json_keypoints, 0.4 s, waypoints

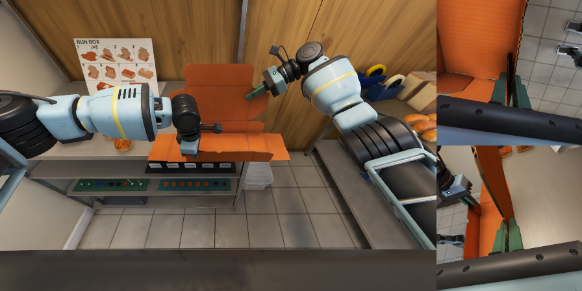R 678 -116 1017, -1 81 -59, 100 0 -3, 3. L 513 84 879, 12 0 -99, -99 9 -12, 12. Base. Head 0 50. Camera 186 0 1315, 64 0 -77, 0 -100 0
{"right": {"points": [679.5, -212.5, 1088.2, 666.8, -115.7, 1017.6, 689.4, -115.7, 1017.0]}, "left": {"points": [498.5, 83.6, 998.1, 497.3, 85.5, 877.0, 529.1, 82.4, 880.9]}, "base": [0.0, 0.0, 0.000], "head": [-0.002, 0.874]}

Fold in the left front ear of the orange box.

{"right": {"points": [680.0, -209.8, 1082.7, 668.4, -114.4, 1010.1, 688.4, -114.5, 1009.5]}, "left": {"points": [485.5, 87.3, 1013.2, 477.9, 85.9, 889.2, 541.0, 86.4, 902.1]}, "base": [-0.1, 0.0, 0.000], "head": [0.002, 0.873]}
